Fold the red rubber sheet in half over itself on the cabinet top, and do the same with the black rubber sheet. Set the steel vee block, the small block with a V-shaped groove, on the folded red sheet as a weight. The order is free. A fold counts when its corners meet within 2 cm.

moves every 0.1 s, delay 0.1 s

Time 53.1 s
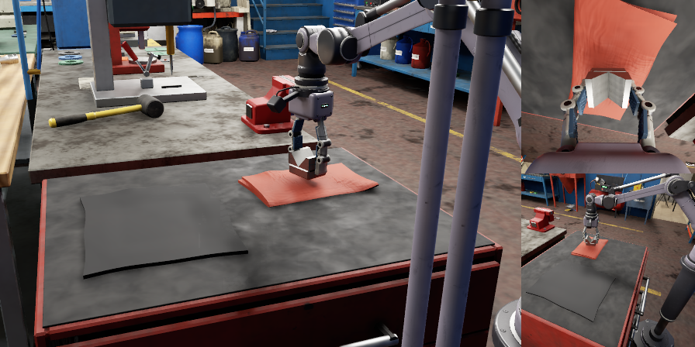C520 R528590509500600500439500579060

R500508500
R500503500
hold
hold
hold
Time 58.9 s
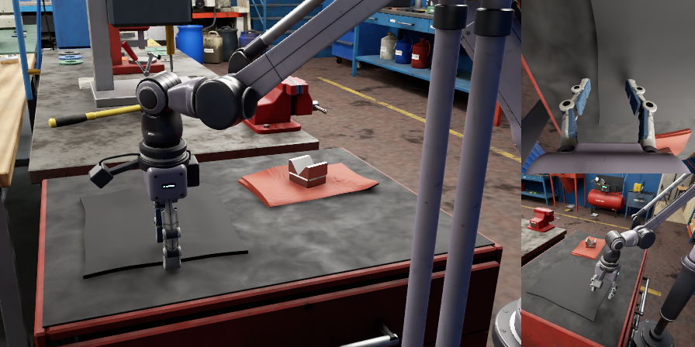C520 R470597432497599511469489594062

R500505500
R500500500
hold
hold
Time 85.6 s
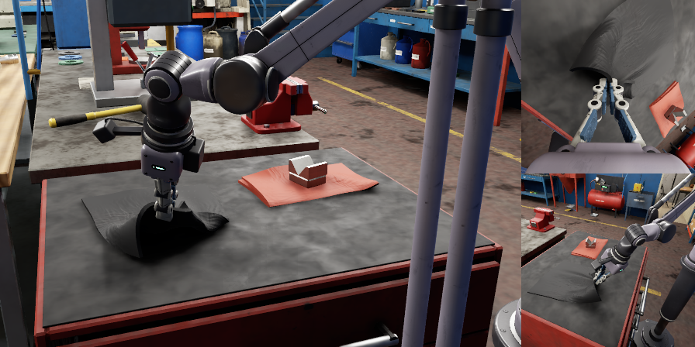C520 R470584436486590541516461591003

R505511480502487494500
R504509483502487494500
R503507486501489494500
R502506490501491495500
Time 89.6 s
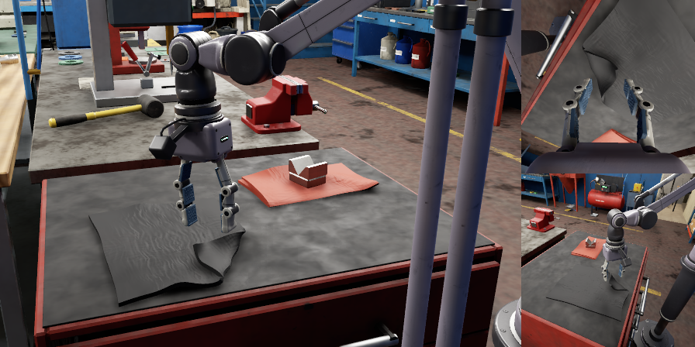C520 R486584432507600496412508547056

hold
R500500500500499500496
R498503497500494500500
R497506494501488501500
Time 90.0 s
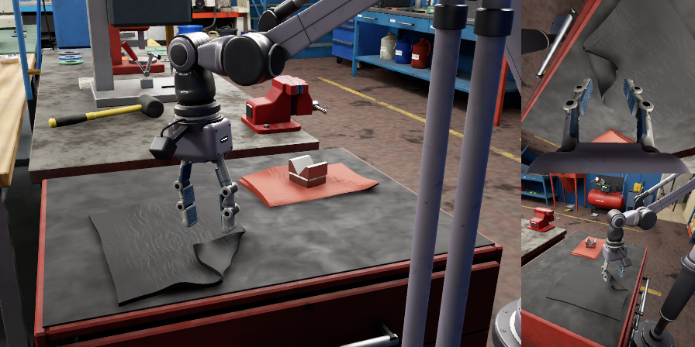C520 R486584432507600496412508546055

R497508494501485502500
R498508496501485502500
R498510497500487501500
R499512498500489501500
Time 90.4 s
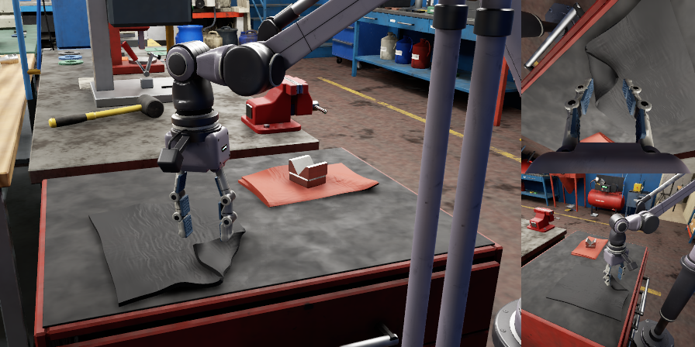C520 R485587430505600498405506530052

R499513498500493500500
R500512499500498500480
R502507500500500500500
R504501500500500500465
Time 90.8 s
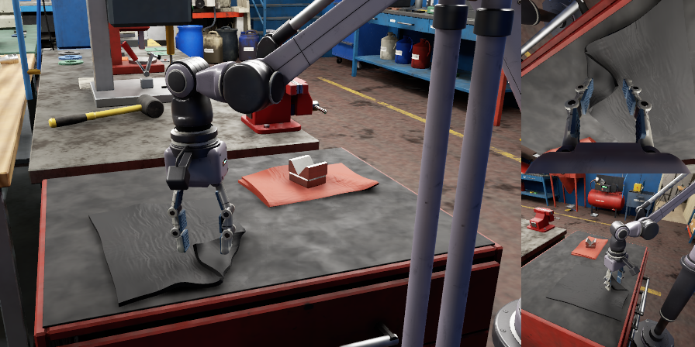C520 R485593429505600499402505517051

R504498499
hold
hold
R500500500500500500492
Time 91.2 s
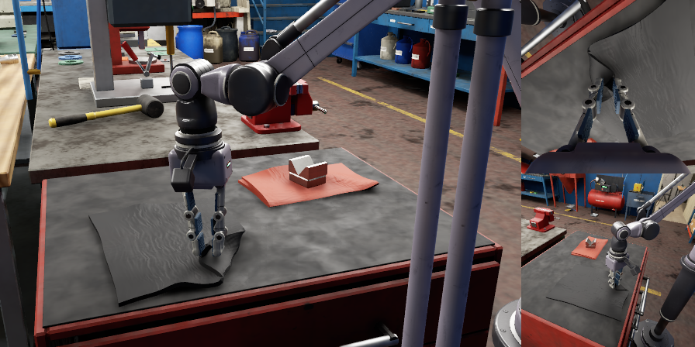C520 R486593429505600499402505517016

R500500500500500500492
R500500500500500500495
hold
hold
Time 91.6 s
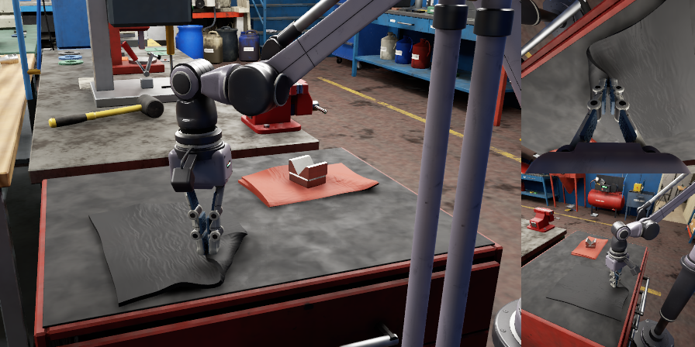C520 R486593429505600499402505517003

hold
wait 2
R503495500500500501500
R506490499
R511486498501500503500
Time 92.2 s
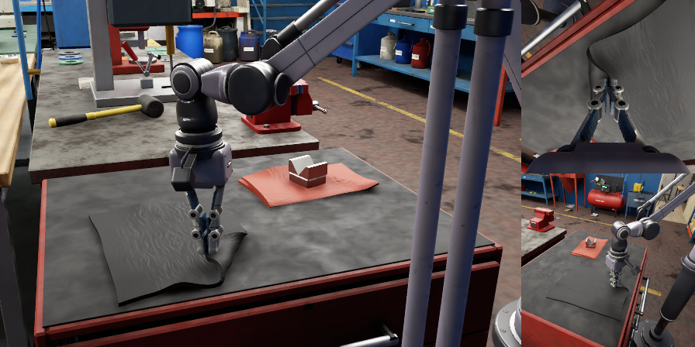C520 R486593429505600499402505517002

R515485497501500504500
R521487496501500506500
R526491496501500508500
R528496495502500510500
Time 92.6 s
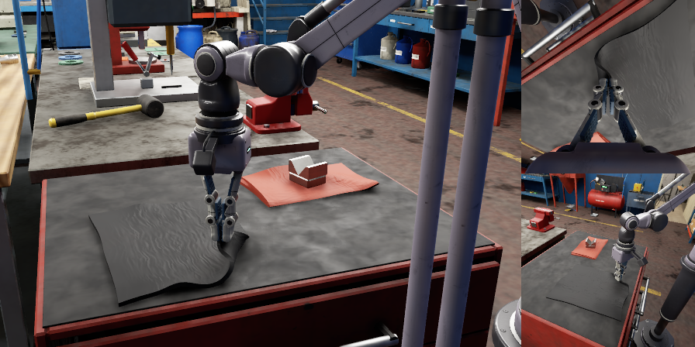C520 R493586428499600500402499517002

R529501495502500512500
R527507495502500513500
R525512495503500513500
R520513496503500511500
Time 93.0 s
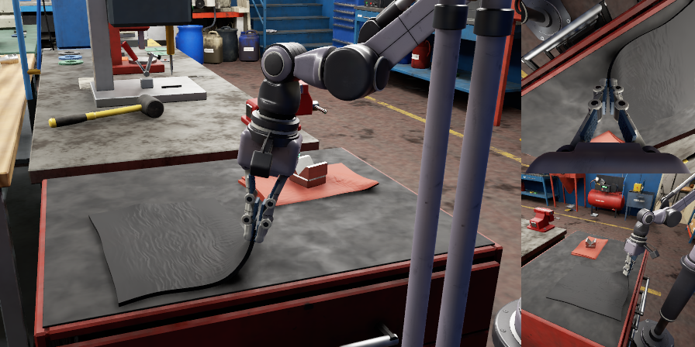C520 R505587426481598502403481517002

R516512497502500509500
R512510498501500506500
R508508498500500504500
R504505499500500502500
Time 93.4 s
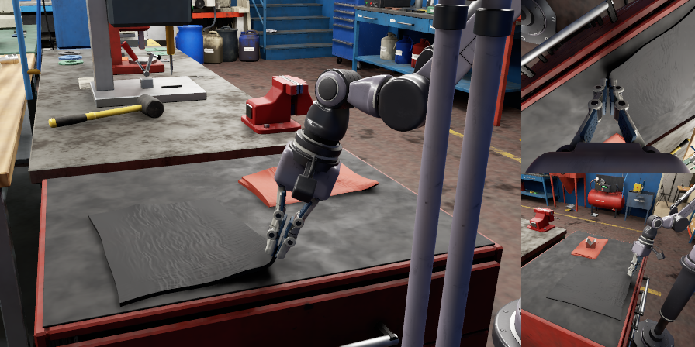C520 R512592424468595506407468516002

hold
hold
hold
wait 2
R501500500500500501520
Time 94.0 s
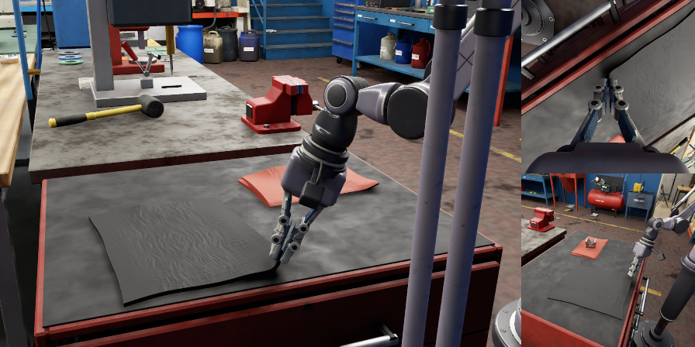C520 R513593424467594506407466516002

hold
hold
hold
R501500500500500497500
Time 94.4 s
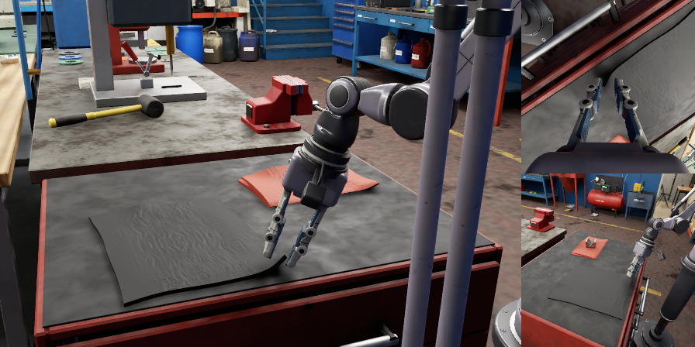C520 R513593424466594505408465516023

R507501499499500491500
R512502498497500485500
R514502497496500482500
R513499498497501484500
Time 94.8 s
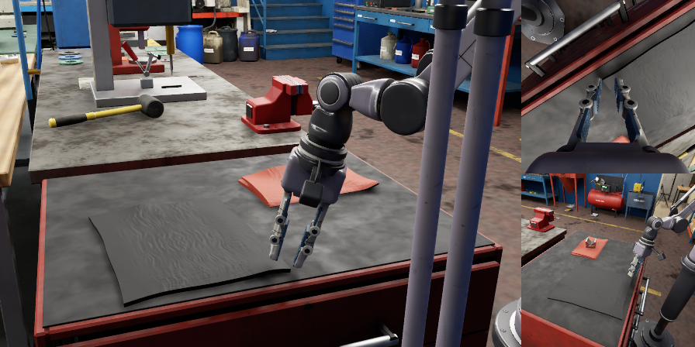C520 R516593423477597504404477517023

R508489499498502491500
R500479502499504497500
R491472508499508499500
R482472516499512498540
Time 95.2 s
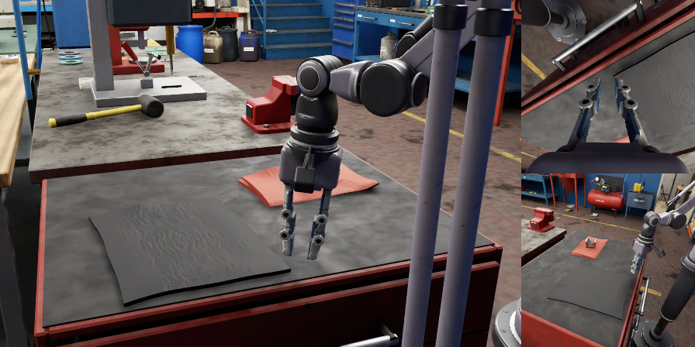C520 R519589423492600501402492520023

R471483526499515498540
R462494533499517498540
R459501536498517498540
R459503536498517499524
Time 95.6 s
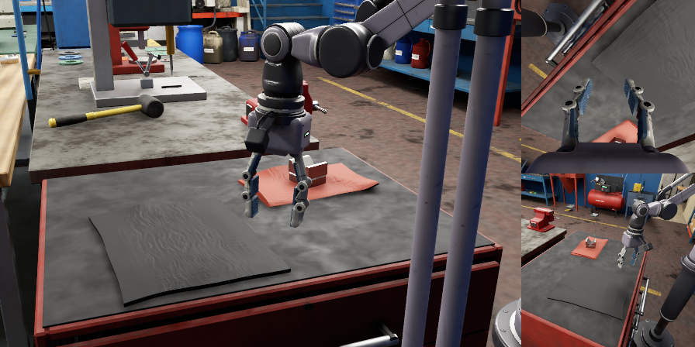C520 R508581433496600500409496540066

R459503537499517499500
R460503536499517498500
R460504536499517498500
R460504536499517499500
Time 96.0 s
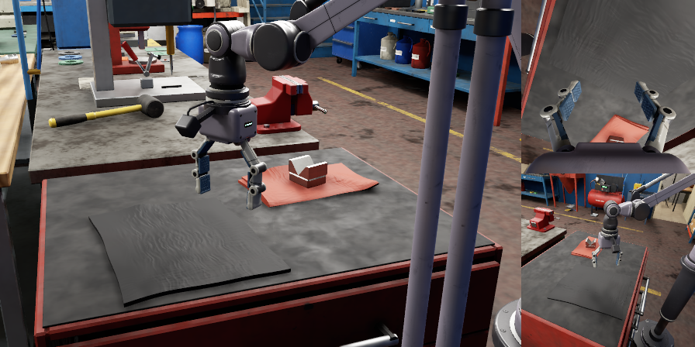C520 R490582449499600498422500562090

R460503536499517499500
R460504535499517498500
R462507533499516498500
R466511530499514499500
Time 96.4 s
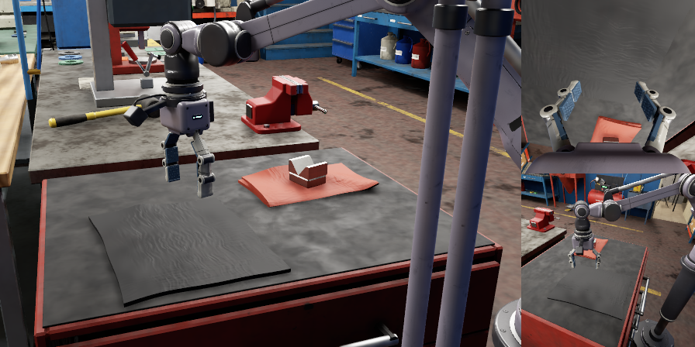C520 R473584464502600496440505580090

R475519523499512500500
R484527514500510500500
R492526507500506500500
R497520502
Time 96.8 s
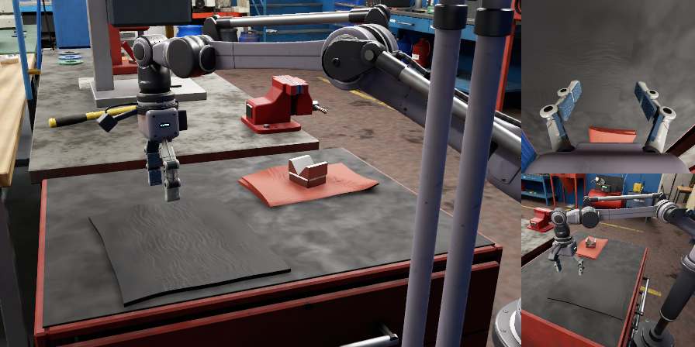C520 R462591474503600494457507590090

R499511500
hold
R500500500
hold
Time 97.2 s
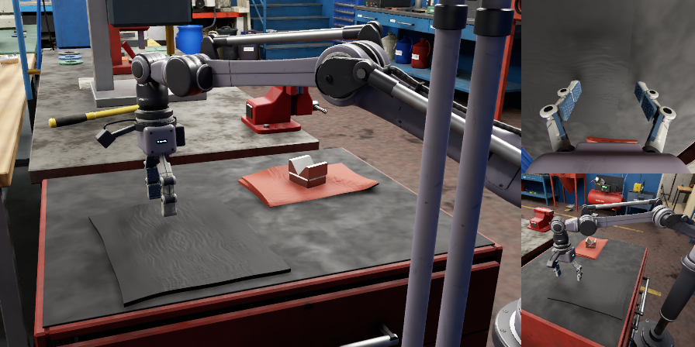C520 R461597474503600493458507591090

R500500500
R499502499
R499504498
R498505497
R498505497
